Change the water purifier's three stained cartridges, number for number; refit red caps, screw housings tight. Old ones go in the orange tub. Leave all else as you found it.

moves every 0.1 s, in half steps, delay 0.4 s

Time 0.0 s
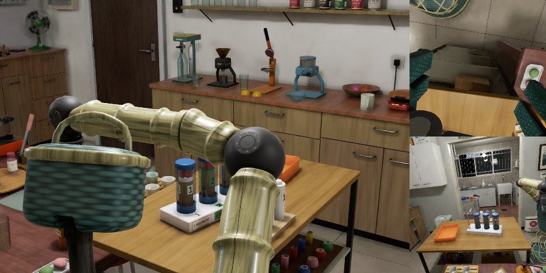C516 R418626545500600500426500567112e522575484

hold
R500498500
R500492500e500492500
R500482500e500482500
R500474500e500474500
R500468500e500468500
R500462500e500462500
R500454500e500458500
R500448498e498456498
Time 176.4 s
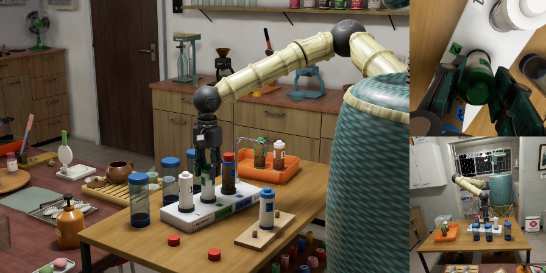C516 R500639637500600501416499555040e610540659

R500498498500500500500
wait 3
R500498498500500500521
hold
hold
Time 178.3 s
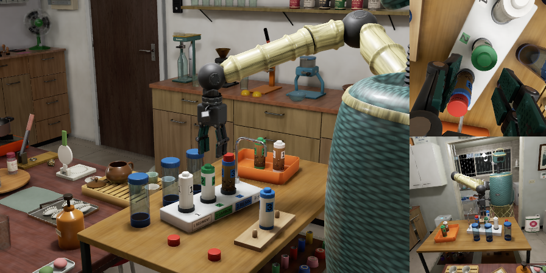C516 R504622640500600500416500555054e619532658

hold
R500500500
hold
hold
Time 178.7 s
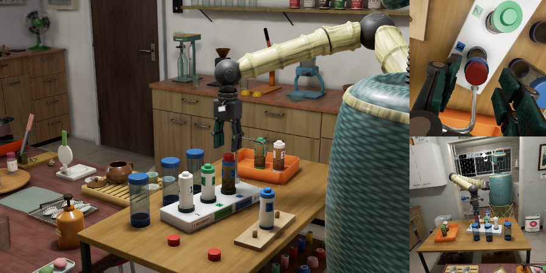C516 R517622653499600500416500555054e633534661

R500520498
R498540498
R498544498
R498532500
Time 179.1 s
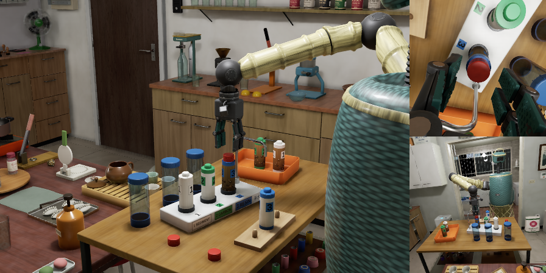C516 R518622654500600500416500555054e634534661

R500516498
R500504498
hold
R500500500500500500460
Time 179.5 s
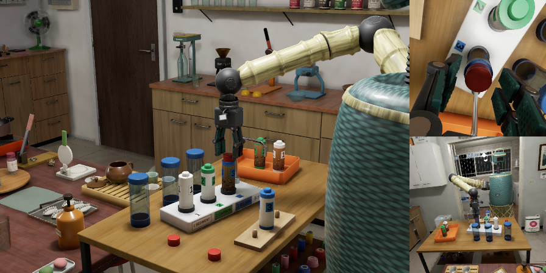C516 R518629653500600500416500555054e633537662

R500500500500500500460
R500498500500500500460
R500500498500500500466
hold
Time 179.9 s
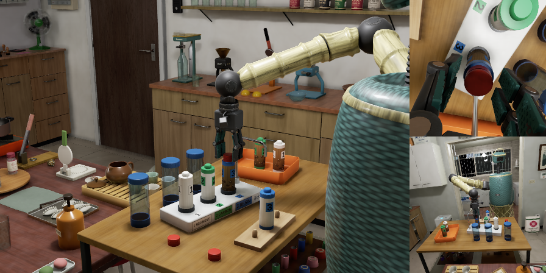C516 R518631653500600500416500555054e632538662

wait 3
R498488498
R498478498
R500472500
R500474500
